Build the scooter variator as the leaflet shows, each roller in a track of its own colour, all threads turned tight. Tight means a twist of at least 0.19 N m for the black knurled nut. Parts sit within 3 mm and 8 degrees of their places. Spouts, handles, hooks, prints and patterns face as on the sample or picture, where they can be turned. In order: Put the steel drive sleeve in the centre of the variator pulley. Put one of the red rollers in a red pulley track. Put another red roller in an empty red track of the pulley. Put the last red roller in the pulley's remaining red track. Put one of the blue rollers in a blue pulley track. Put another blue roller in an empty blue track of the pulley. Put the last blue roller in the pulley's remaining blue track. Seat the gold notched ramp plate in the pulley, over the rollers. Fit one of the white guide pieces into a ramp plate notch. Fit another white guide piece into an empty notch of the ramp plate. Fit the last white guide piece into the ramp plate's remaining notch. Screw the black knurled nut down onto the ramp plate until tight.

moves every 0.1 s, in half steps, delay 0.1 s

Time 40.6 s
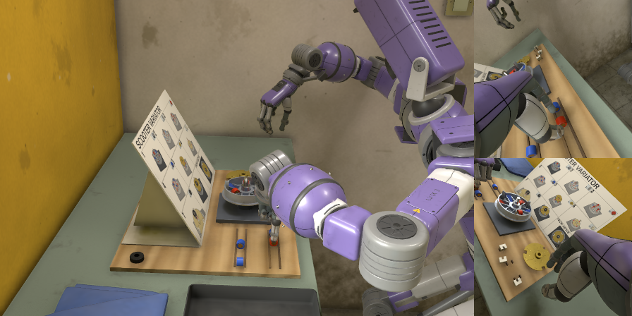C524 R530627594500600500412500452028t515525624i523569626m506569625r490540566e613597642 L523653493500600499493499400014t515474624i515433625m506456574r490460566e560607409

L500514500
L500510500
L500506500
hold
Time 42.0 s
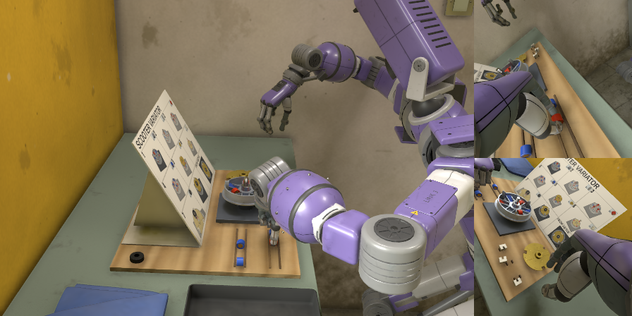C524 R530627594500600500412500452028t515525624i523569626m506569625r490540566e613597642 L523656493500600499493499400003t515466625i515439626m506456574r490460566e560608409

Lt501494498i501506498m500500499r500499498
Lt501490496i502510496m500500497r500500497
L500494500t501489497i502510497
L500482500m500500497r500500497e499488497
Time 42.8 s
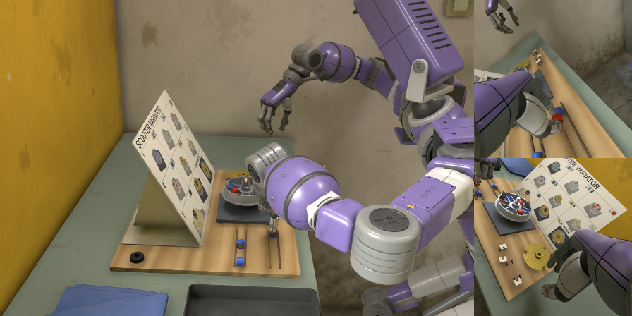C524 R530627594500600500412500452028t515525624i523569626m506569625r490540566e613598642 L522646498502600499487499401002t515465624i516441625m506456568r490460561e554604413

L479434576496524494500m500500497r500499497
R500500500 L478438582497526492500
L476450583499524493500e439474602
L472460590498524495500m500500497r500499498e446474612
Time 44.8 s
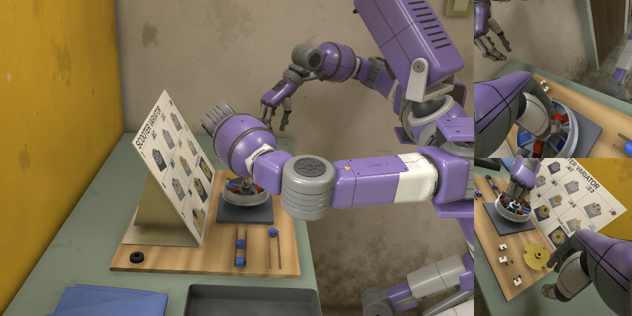C524 R530627594500600500412500452028t515525624i523569626m506569625r490540566e613597642 L514642528512599493449500414002t515465624i516441625m507456563r490458556e533604453

hold
hold
hold
Lt501495499i501505499r500499500
Lt501500500i500501500r500500501
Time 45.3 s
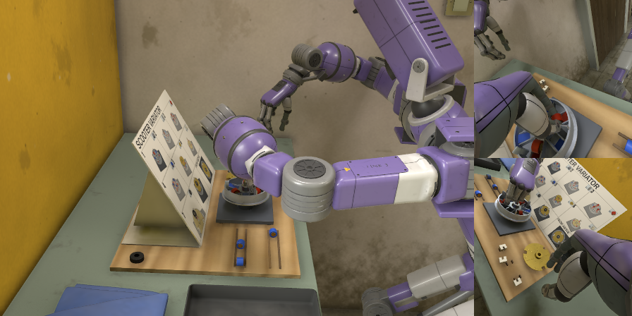C524 R530627594500600500412500452028t515525624i523569626m506569625r490540566e613597642 L514643528512599493449500414002t515465624i516440625m507456563r490458556e533604453

Lt500501500i500499500r500501500
Lt500502500i500499500r500501500
Lt500502500i500498500
Lt500503500i500497500
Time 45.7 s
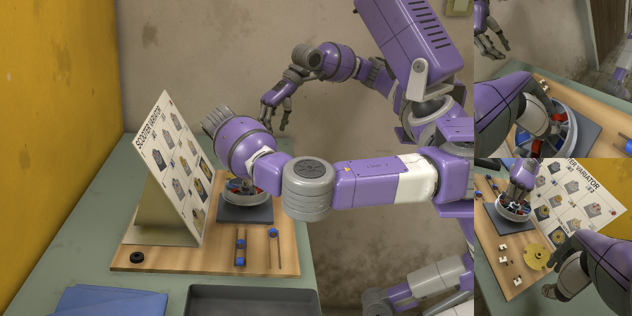C524 R530627594500600500412500452028t515525624i523569626m506569625r490540566e613597642 L514643528512599493449500414005t515467624i516439626m507456563r490458556e533604453

hold
Lt500503500m500499504r500501504
Li499499500m500501504r500501505
Lt500502500i499499500m500501508r500501508
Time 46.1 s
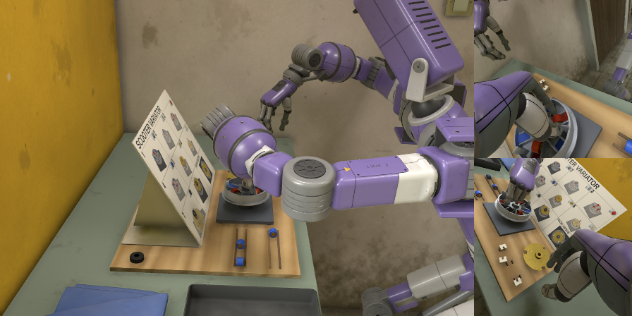C524 R530627594500600500412500452028t515525624i523569626m506569625r490540566e613597642 L514643528512599493449500414010t515470624i516436626m507456566r490459559e533604453

L500494500
L500480500m500500505
L500462496499498502500
L497448486498492504500m500500502r500500501
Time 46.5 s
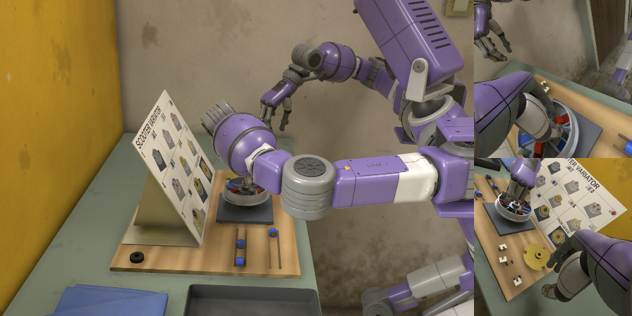C524 R530627594500600500412500452028t515525624i523569626m506569625r490540566e613597642 L514638528511599493450499414010t515471624i515435626m507457572r490460565e533602453

L490452461500486504500e509470458
L483468428502482505500e519480430
L477492406502480505500m499499501e527498416
L478518399502482505500e538512412
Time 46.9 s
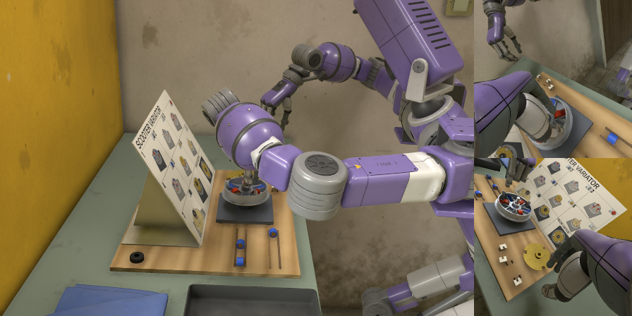C524 R530627594500600500412500452028t515525624i523569626m506569625r490540566e613598642 L510631514508600495461498408010t515471624i515435626m507457573r490460565e537598439

L478540404503482508500e539520419
L479552411503480508500e543524425
L483558423502480505500r500500501
L487552444502480505500
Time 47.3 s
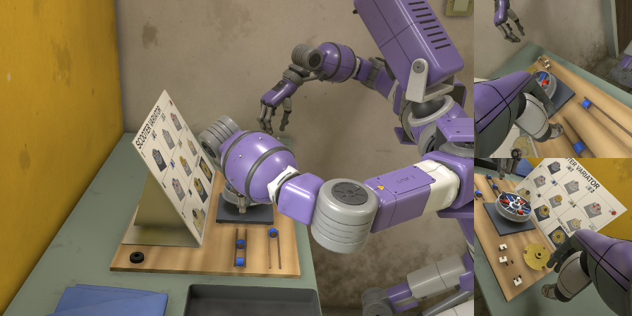C524 R530627594500600500412500452028t515525624i523569626m506569625r490540566e613597642 L506642495503600498475499403011t515471624i515435626m506456574r490460566e546603423

L493542466502482505500
L496532483502484505500
L500518496503490503500
L499508497
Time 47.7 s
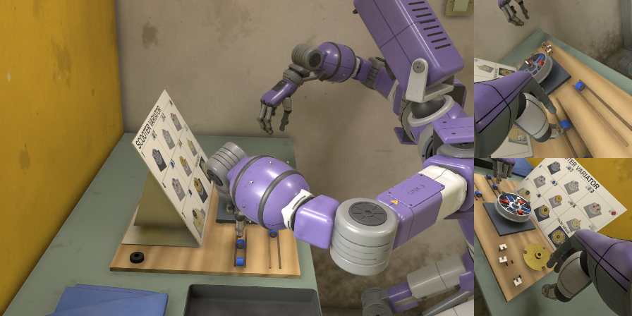C524 R530627594500600500412500452028t515525624i523569626m506569625r490540566e613597642 L505649490500600500487500401011t515471624i515435626m506456574r490460566e551607417

L500502500
hold
hold
L500516500498504499500t500502500i500498500
L500530500498508499500
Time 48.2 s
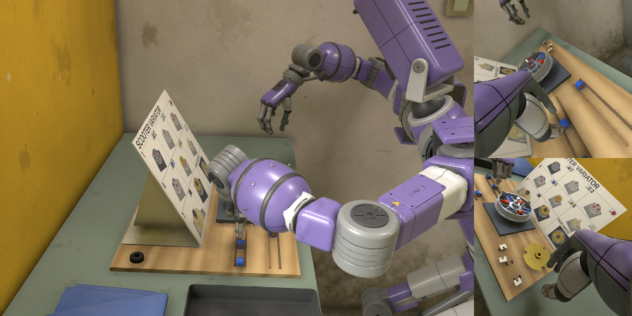C524 R530627594500600500412500452028t515525624i523569626m506569625r490540566e613597642 L505649490500600500486500401011t515471624i515435626m506456574r490460566e551607417

L501528503500506500500
L500520500
L500514500
L500510500
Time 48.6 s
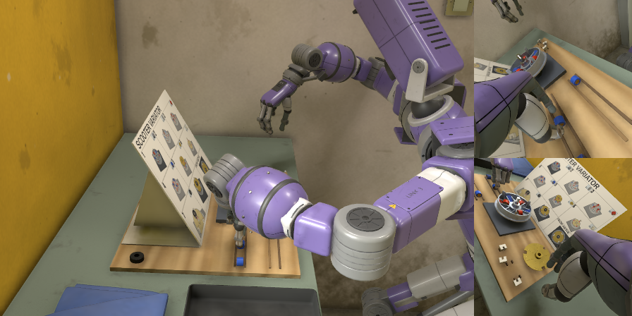C524 R530627594500600500412500452028t515525624i523569626m506569625r490540566e613597642 L505655490500600500483500401014t515473624i515433626m506456574r490460566e551610418

L500506500
hold
hold
hold
Lt500495500i500506500
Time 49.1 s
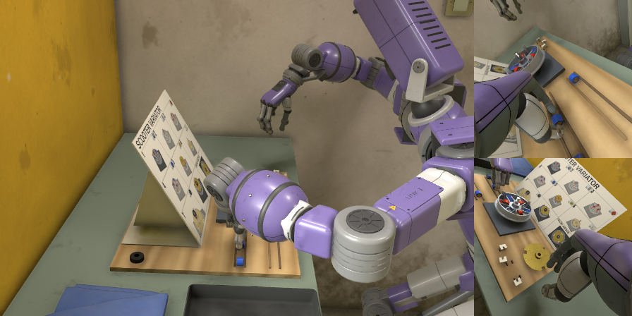C524 R530627594500600500412500452028t515525624i523569626m506569625r490540566e613597642 L505656490500600500483500401014t515473624i515433626m506456574r490460566e551610418

hold
Lt500495500i500506500
Lt501496500i501506500
Lt501496500i501506500
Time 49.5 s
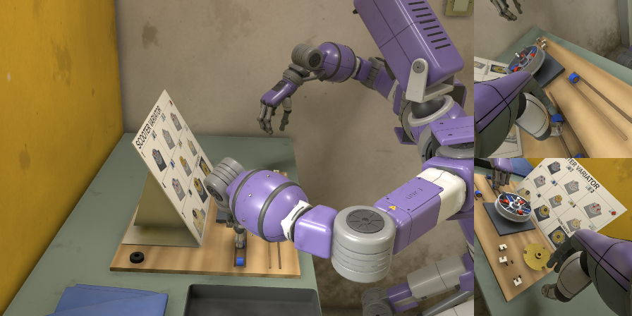C524 R530627594500600500412500452028t515525624i523569626m506569625r490540566e613597642 L505656490500600500483500401005t515468624i515440626m506456574r490460566e551610418

Lt500496500i501506500
Lt500498499i500504498
Lt500493498i501508497m500500498r500500498
Lt501489496i502512495m501500497r500500497
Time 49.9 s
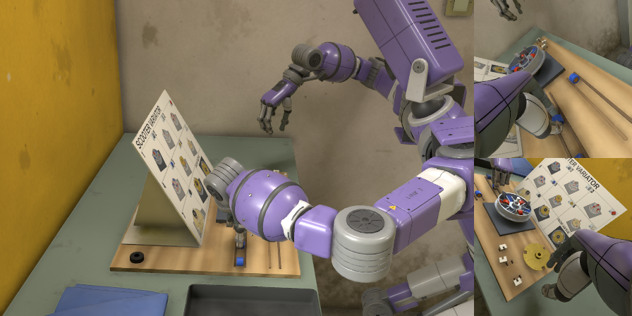C524 R530627594500600500412500452028t515525624i523569626m506569625r490540566e613597642 L505656490500600500483500401004t515468625i516442626m506456574r490460566e551610418

Lt501488496i502511496
L500494500t502487496i502511496m500500497r500500497
L500484500m500500497r500500497
L499468508500502500500m500500497
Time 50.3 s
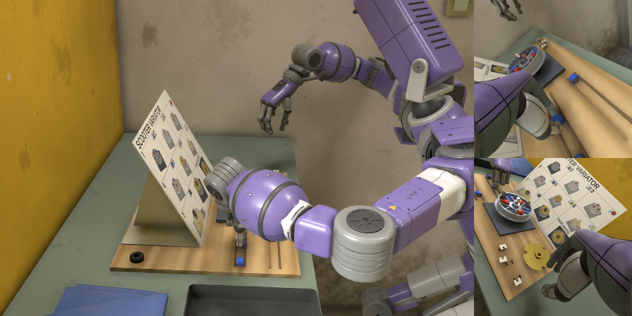C524 R530627594500600500412500452028t515525624i523569626m506569625r490540566e613597642 L505654490500600500483500401002t515467624i516443625m506456570r490460562e551609418

L500456522501506503500m500500497r500500497e486478513
L498448540503512503500e476474527
L498440562502514505500m500500497r500499497
L497440575502514505500
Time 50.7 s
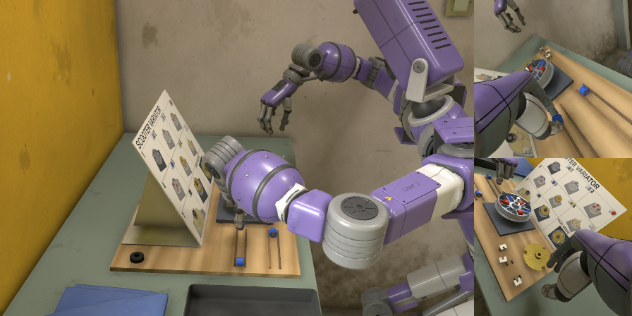C524 R530627594500600500412500452028t515525624i523569626m506569625r490540566e613597642 L504643499498600501476500403003t515467624i516443625m506456567r490460559e546605423

L497444584502516505500
L497450588502518505500m500500497r500499498
L497456590502516505500e463472576
L494468591504516506500e470476576
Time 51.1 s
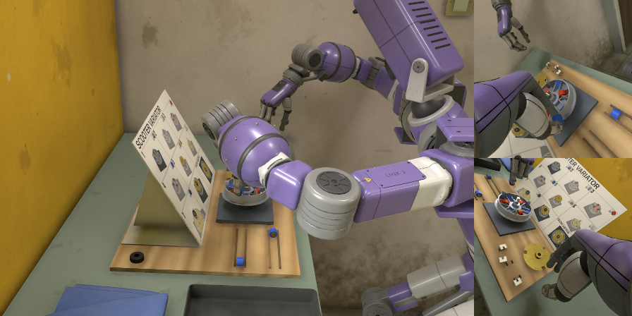C524 R530627594500600500412500452028t515525624i523569626m506569625r490540566e613597642 L503631520494600503462501407003t515467624i516443625m507456563r490458556e538600438

L494482595504516506500e475488580
L497506579502516505500e481500570
L498528556501516507500
L499536528501514507500
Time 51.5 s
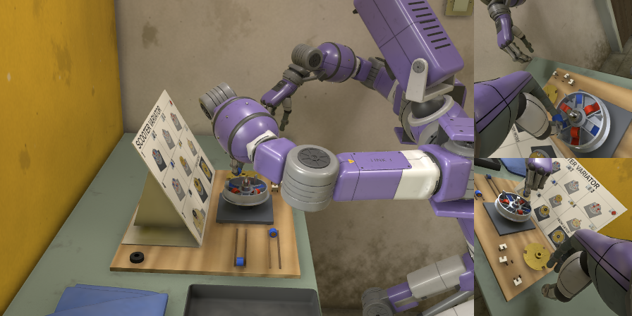C524 R530627594500600500412500452028t515525624i523569626m506569625r490540566e613597642 L502633535490599505452500412003t515467624i516443625m507456563r490458556e533599454

L500530511502512505500
L501518503503508503500
L500508500
hold
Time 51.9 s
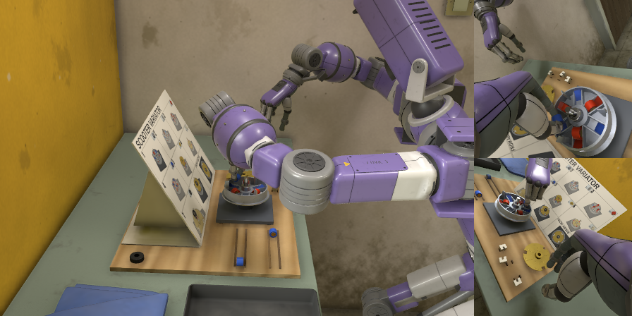C524 R530627594500600500412500452028t515525624i523569626m506569625r490540566e613597642 L502637536488599507447500415003t515467624i516443625m507456563r490458556e533602455

hold
hold
L500508500500492500500
L499516502500488500500
L500520500501492498500
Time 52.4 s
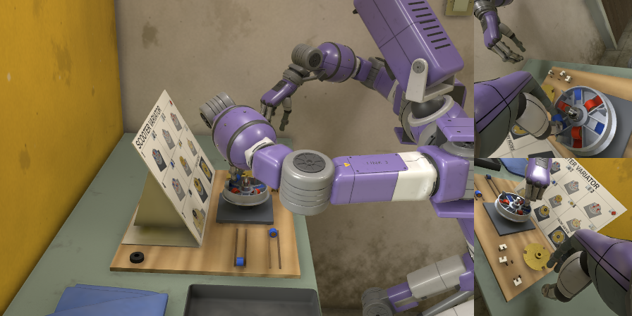C524 R530627594500600500412500452028t515525624i523569626m506569625r490540566e613597642 L502638536488599507450500413003t515467624i516443625m507456563r490458556e533603454

L500520500
L500518500500498500500
L500512500
hold
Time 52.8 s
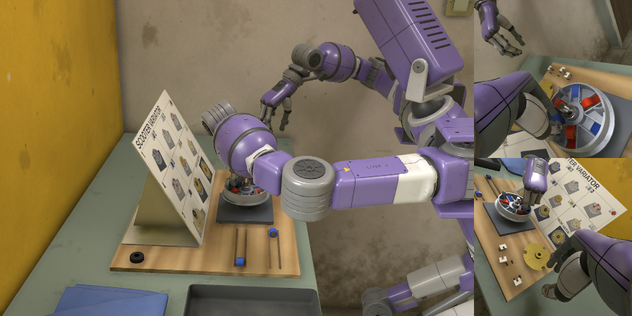C524 R530627594500600500412500452028t515525624i523569626m506569625r490540566e613597642 L502642536488599507453501412003t515467624i516443625m507456563r490458556e533605453

L500502500
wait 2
Lt502491498i501508498m500499500r500499500
Lt500497499i500503499m500499500
Lt500501500i500499500m500501500r500501500
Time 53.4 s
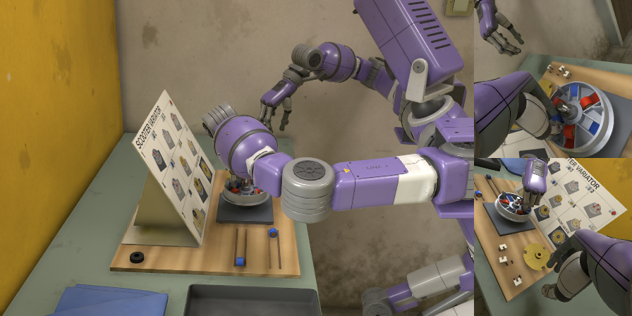C524 R530627594500600500412500452028t515525624i523569626m506569625r490540566e613597642 L502643536488599507453501412003t515467624i516442626m507455563r490457556e533605453

Lt500502500m500501500r500501500
Lt500502500i500498500
Lt500502500i500498500
Lt500504500i499494500m500500502r500500502
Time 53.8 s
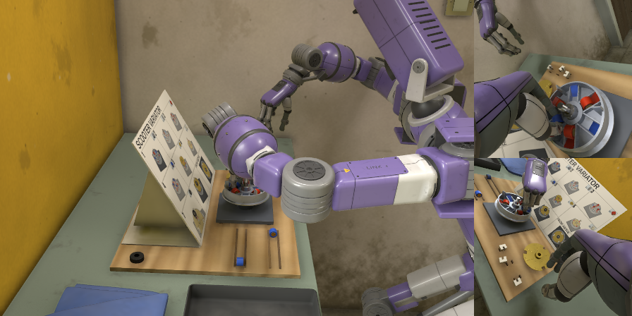C524 R530627594500600500412500452028t515525624i523569626m506569625r490540566e613597642 L502643536488599507453501412006t515469624i516440626m507456563r490458556e533605453

Lt500503500r500501505
Lt500501500m500501507r500501505
Lm500500505r500501506
L500498500r500501505
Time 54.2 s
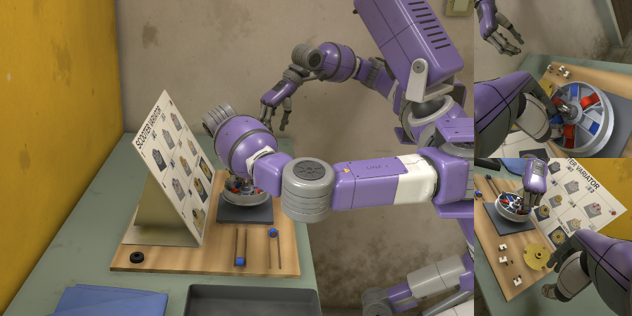C524 R530627594500600500412500452028t515525624i523569626m506569625r490540566e613597642 L502643536488599507453501412011t515472624i515435626m507457567r490459561e533605453

L500486500m500500502
L501472498m500500502r500500502
L504458495501494498500r500500501e502476490
L508448486500488496500m500500502e504468480
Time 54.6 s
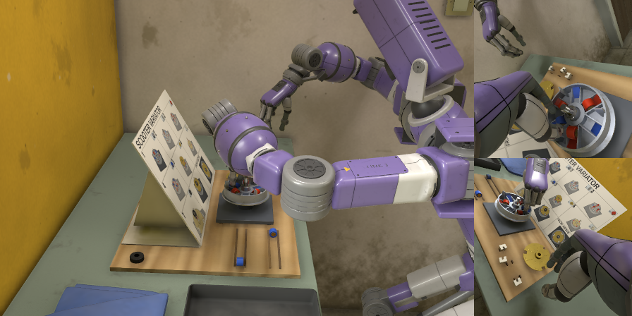C524 R530627594500600500412500452028t515525624i523569626m506569625r490540566e613597642 L502638536488599507453501412011t515472624i515435626m507457571r490460565e533602452

L522452464500484496500m499500502
L538462442498480495500m499500502
L546484428499478493500m500500502
L548506423499478493500
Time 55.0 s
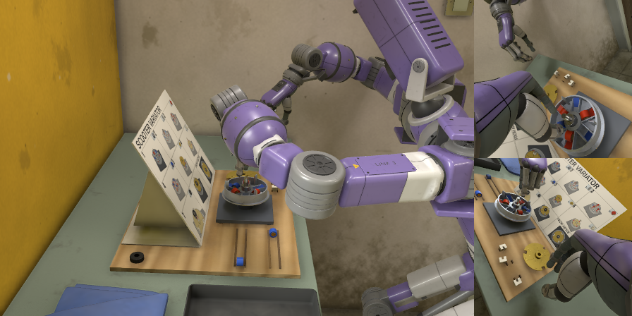C524 R530627594500600500412500452028t515525624i523569626m506569625r490540566e613597642 L508629527491599505466501406011t515472624i515435626m506457573r490460566e538598438

L547528424499478493500e544510412
L547538426499478493500e552508413
L542548433499478493500
L535556443499478493500
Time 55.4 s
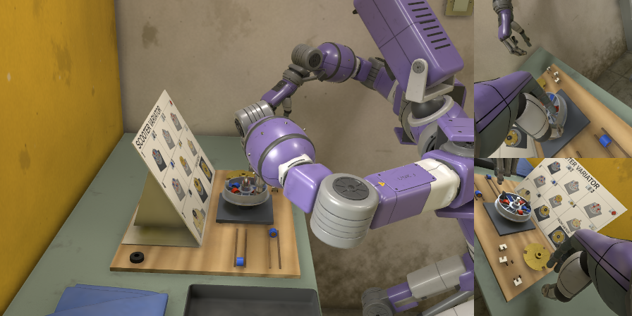C524 R530627594500600500412500452028t515525624i523569626m506569625r490540566e613597642 L519635510494600503482502402011t515472624i515435626m507457574r490460566e549601420

L525556461497480492500
L516548477496480494500
L507536488497482497500
L502524494497486497500
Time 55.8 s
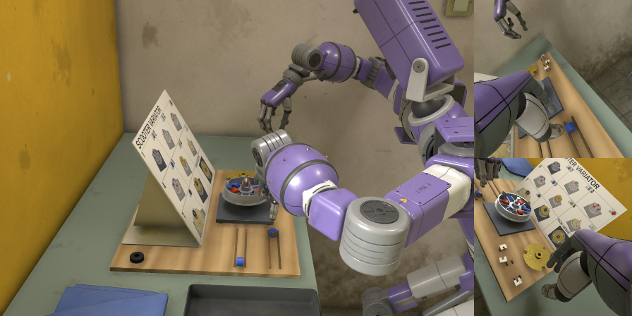C524 R530627594500600500412500452028t515525624i523569626m506569625r490540566e613597642 L524647502499600500498500400011t515472624i515435626m507457574r490460566e555605413

L501510498499492497500
L500504500
hold
hold
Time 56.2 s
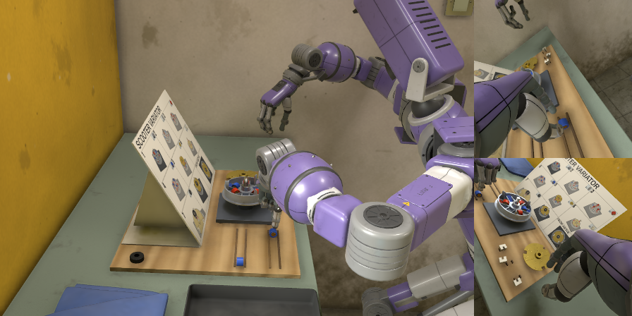C524 R530627594500600500412500452028t515525624i523569626m506569625r490540566e613597642 L524649502500600500503500400011t515472624i515435626m507457574r490460566e555605412

L499514502500506500500t500502500i500498500
L498530504500510500500
L498530504500508500500
L499520502
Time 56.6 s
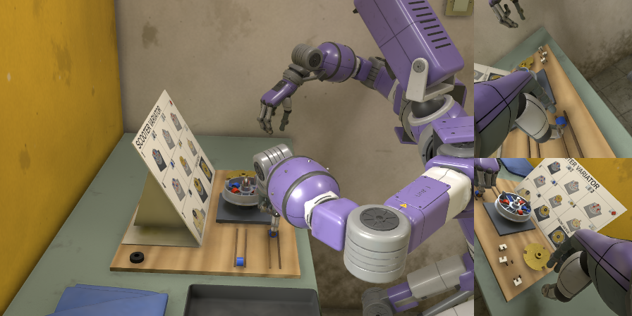C524 R530627594500600500412500452028t515525624i523569626m506569625r490540566e613597642 L524654503500600500499500400013t515473624i515433626m507457574r490460566e555607413

L500512500
L500512500
hold
hold
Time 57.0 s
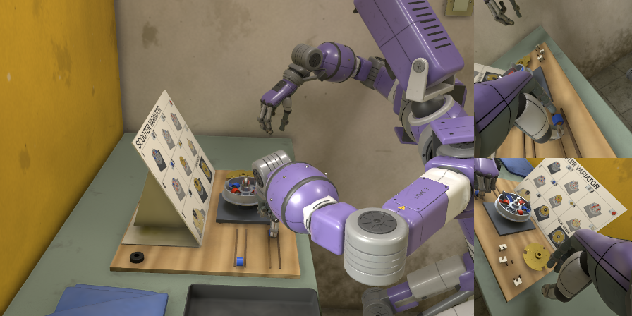C524 R530627594500600500412500452028t515525624i523569626m506569625r490540566e613597642 L524656503500600500498500400014t514473624i515433626m507457574r490460566e555608413

hold
Lt500495500i500506500
hold
Lt500495500i500507500
Lt501496500i501507500
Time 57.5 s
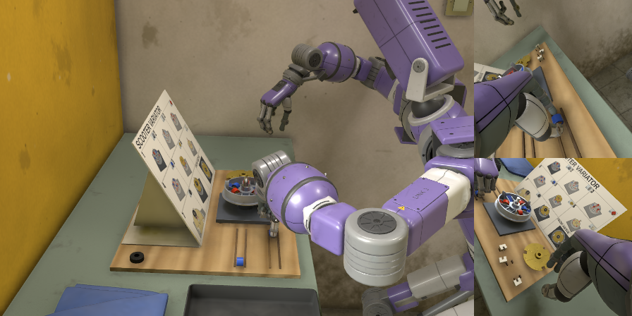C524 R530627594500600500412500452028t515525624i523569626m506569625r490540566e613597642 L524656503500600500498500400006t515469624i515438626m507457574r490460566e555608413

Lt501496500i501507500
Lt500496500i501507500
Lt500497499i501505498
Lt500493497i501509496m500500498r500499498
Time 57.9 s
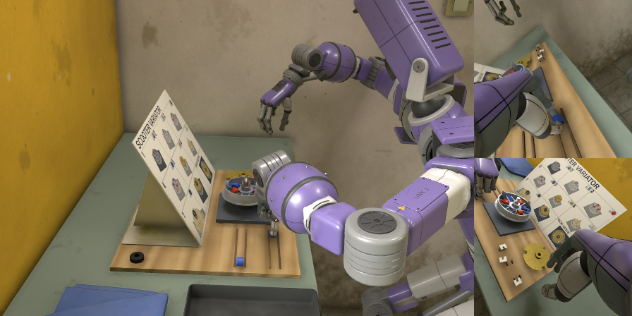C524 R530627594500600500412500452028t515525624i523569626m506569625r490540566e613597642 L524656503500600500498500400003t515468625i516442627m507457574r490460566e555608413

Lt501488496i502512495m500500497r500500497
Lm500500497
L500494500t502487496m500500497r500500497
L500482500m500500497r500500497
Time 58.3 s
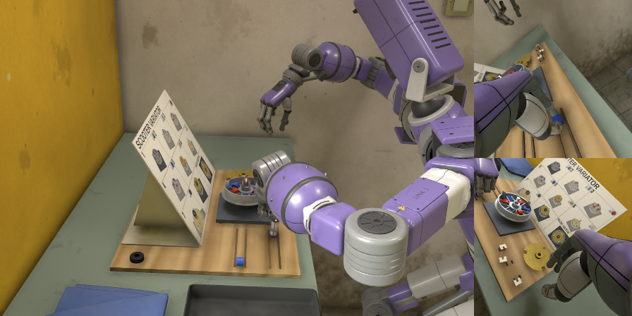C524 R530627594500600500412500452028t515525624i523569626m506569625r490540566e613597642 L524655503500600500498500400002t515467624i516443626m507457571r490460563e555608413

L498466504500498500500t502488497m500500497
L497450512501490498500i502512496m500500497r500499497e491474505
L492434529502484496500e480466517
L485424550502478494500m500500497r500499497e469466532
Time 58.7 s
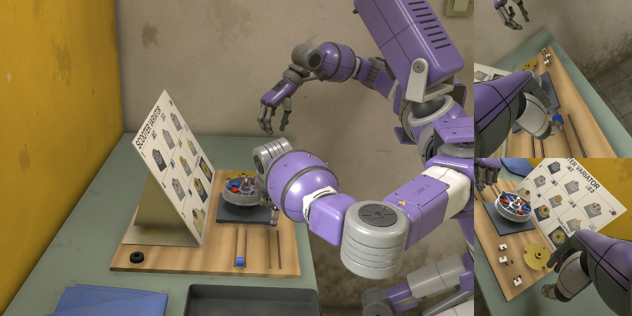C524 R530627594500600500412500452028t515525624i523569626m506569625r490540566e613598642 L523645506501600500505500400002t515467624i516443626m507457567r490459559e552603415

L478428567503476493500e460464548
L475434579503474493500m500500497r500499498
L475452585503474493500
L472470590502474494500
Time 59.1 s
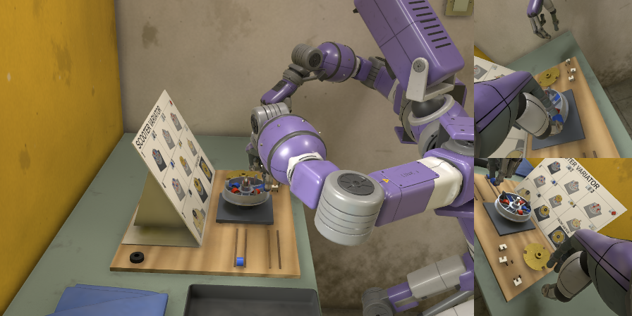C524 R530627594500600500412500452028t515525624i523569626m506569625r490540566e613597642 L517630525508600503526501404002t515467624i516443626m507456564r490458556e543596428

L475498579501474494500m500499499r500499499
L483526556501474494500
L490540528502478494500
L497534512502482494500e498504506
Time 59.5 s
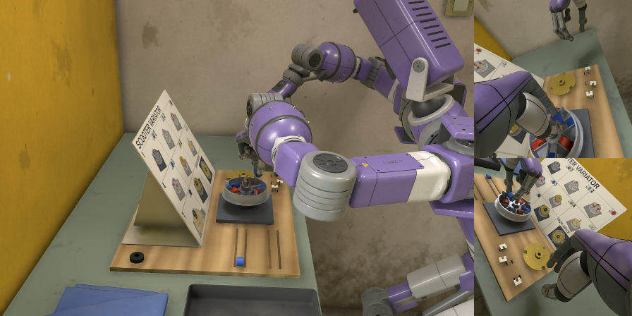C524 R530627594500600500412500452028t515525624i523569626m506569625r490540566e613597642 L514634535511599505541500409003t515467624i516443626m507456563r490457556e537596439

L499520502502488496500e500498500
L500506500500494500500e501500498
hold
hold
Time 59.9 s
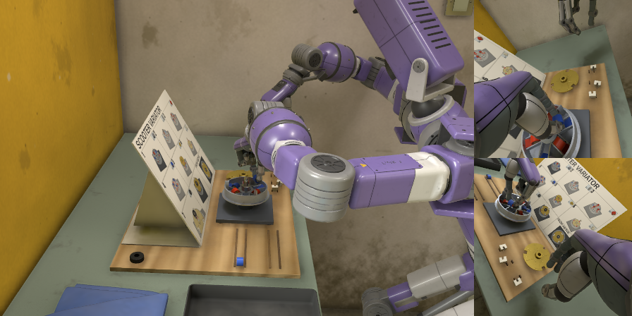C524 R530627594500600500412500452028t515525624i523569626m506569625r490540566e613597642 L514637536512599506547500412003t515467624i516443626m507456563r490457556e537596439

hold
L498510499500494500500
L497518501500490500500
L497520501500492500500
L500520500
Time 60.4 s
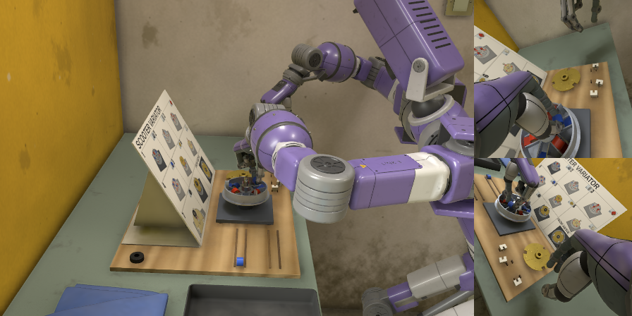C524 R530627594500600500412500452028t515525624i523569626m506569625r490540566e613597642 L514639536512599507551500414003t515467624i516443626m507456563r490457556e537597439

L501518498
L500512500
L500506500
hold
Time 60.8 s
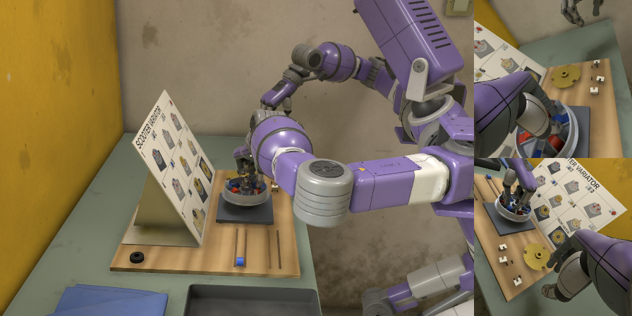C524 R530627594500600500412500452028t515525624i523569626m506569625r490540566e613597642 L514643536512599507551499414003t515467624i516443626m507456563r490457556e537599439

hold
hold
Lt501494498i500506498
Lt501500500i500501500
Lt500501500i500499500
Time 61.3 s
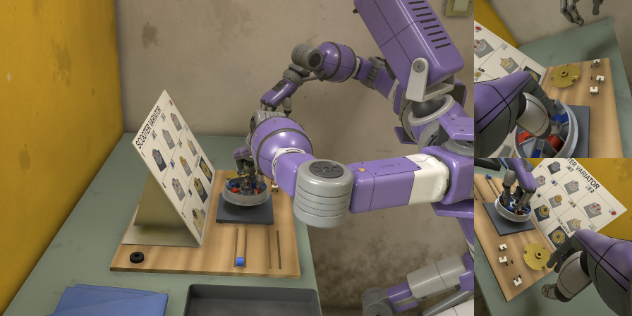C524 R530627594500600500412500452028t515525624i523569626m506569625r490540566e613597642 L514643536512599507551499414003t515467624i516442626m507456563r490457556e538599439

Lt500502500i500498500
Lt500502500i500498500
Lt500503500i500497500
Lt500505500i499494499m500500503r500502504
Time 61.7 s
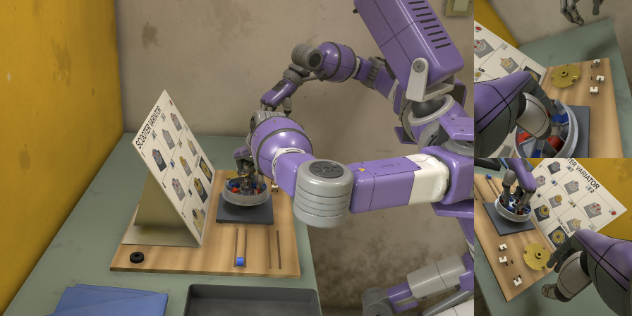C524 R530627594500600500412500452028t515525624i523569626m506569625r490540566e613597642 L514643536512599507551499414007t515470624i516440626m507455563r490457556e538599439

Lt500502500m500501504r500501505
Lm499501508r500501505
Lr500501506
L500492500r500501505
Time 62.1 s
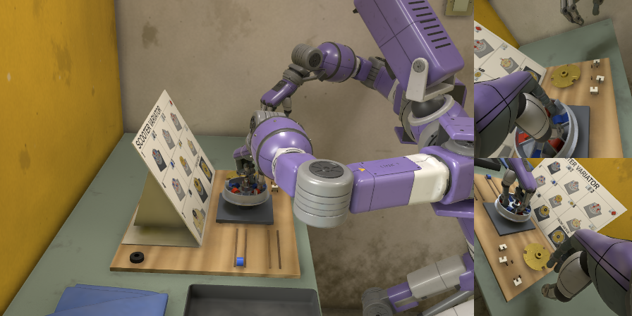C524 R530627594500600500412500452028t515525624i523569626m506569625r490540566e613597642 L514643536512599507551499414012t515472624i515434625m506457569r490458561e538599439

L500480500m500500502r500501504
L499466493498496499500i500501500m500500502
L495454481496486500500m500500502r500500501
L493454456496476500500m500500502e515464469
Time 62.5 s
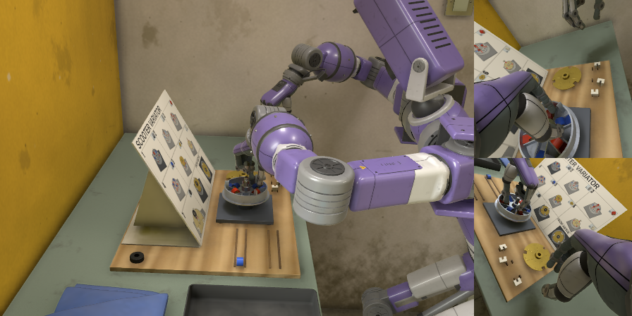C524 R530627594500600500412500452028t515525624i523569626m506569625r490540566e613597642 L514637535512599506554498416011t515472624i515434625m506457572r490460565e538595438

L490462426495470502500m500499502e529466447
L487476403495466502500e539478434
L485490398495464502500
L484504395495464502500
